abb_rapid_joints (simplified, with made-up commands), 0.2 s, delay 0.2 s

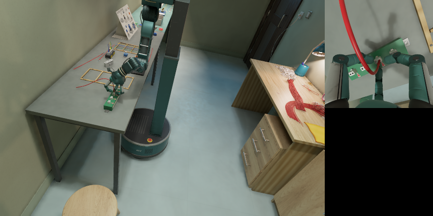R joints -88 13 110 -44 -93 -139, 203 383 854, 21 0 -98, -85 -49 -19, 27, tips 0 -22 137, 19 11 137, -19 11 136. Torso joints 645. Base. Camera -119 1406 1620, -1 -78 -62, -98 -12 16
MoveAbsJ [-87.9,12.8,109.9,-44.3,-93.0,-138.7], v10, fine, tool0;
g_MoveTo 27.2;
Set_thumb [0.0,-21.9,136.6];
Set_index [19.0,11.0,136.5];
Set_middle [-19.0,11.0,136.0];
Set_torso [645.2];
Set_base [0.0,0.0,0.0];

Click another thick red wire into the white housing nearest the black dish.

MoveAbsJ [-98.8,13.8,107.9,-57.9,-96.0,-135.8], v300, fine, tool0;
g_MoveTo 27.8;
Set_thumb [0.0,-21.8,136.6];
Set_index [19.1,11.0,136.5];
Set_middle [-18.9,11.5,135.9];
